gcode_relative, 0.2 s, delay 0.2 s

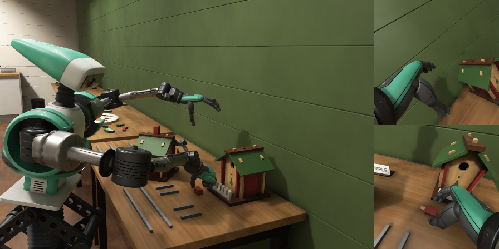R 558 92 46, -17 47 -86, 94 35 0, 44, tips 15 17 124, 24 76 125, 7 77 125, -10 40 66, -21 39 60. L 593 281 289, 54 -8 -84, -83 12 -55, 96, tips 15 18 120, 21 -111 122, 4 -111 123, -13 -112 119, -28 -109 99. Base. Camera 436 -1114 576, 5 97 -23, 100 -5 2

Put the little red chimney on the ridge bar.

T1 G91 G1 X-1.1 Y2.0 Z-8.6 A0.0 B0.0 C0.0 S44.4
